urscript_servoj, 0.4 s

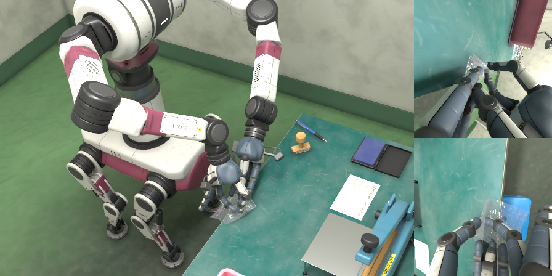R joints 118 43 46 105 -117 -57 -112, 623 -307 32, 36 -21 -91, -93 -13 -34, 3, tips 0 -12 145, 23 100 132, 0 9 147, -23 103 129. L joints 90 -2 71 64 -50 -14 131, 607 -255 44, 14 -84 -53, 9 -52 85, 0, tips 0 -20 143, 23 -9 156, 0 -30 158, -23 -9 156. Torso joints 146. Camera 1226 -1113 1268, -46 56 -69, 83 54 -12
servoj([2.0662, 0.7492, 0.7988, 1.8344, -2.0404, -0.9986, -1.9496]) # right
rq_move(248) # right
set_thumb([0.000, -0.012, 0.145]) # right
set_index([0.023, 0.100, 0.132]) # right
set_middle([0.000, 0.009, 0.147]) # right
set_ring([-0.023, 0.103, 0.129]) # right
servoj([1.5769, -0.0305, 1.2356, 1.1202, -0.8689, -0.2450, 2.2812]) # left
rq_move(255) # left
set_thumb([0.000, -0.020, 0.143]) # left
set_index([0.023, -0.009, 0.156]) # left
set_middle([0.000, -0.030, 0.158]) # left
set_ring([-0.023, -0.009, 0.156]) # left
set_torso([0.146])

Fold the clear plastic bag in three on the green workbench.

servoj([2.0655, 0.7485, 0.7989, 1.8329, -2.0399, -0.9981, -1.9502]) # right
rq_move(255) # right
set_thumb([0.000, -0.006, 0.145]) # right
set_index([0.023, 0.103, 0.128]) # right
set_middle([0.000, 0.000, 0.146]) # right
servoj([1.5760, -0.0313, 1.2369, 1.1181, -0.8685, -0.2466, 2.2801]) # left
set_thumb([0.000, -0.035, 0.134]) # left
set_index([0.023, -0.009, 0.155]) # left
set_middle([0.000, -0.014, 0.156]) # left
set_ring([-0.023, -0.009, 0.155]) # left
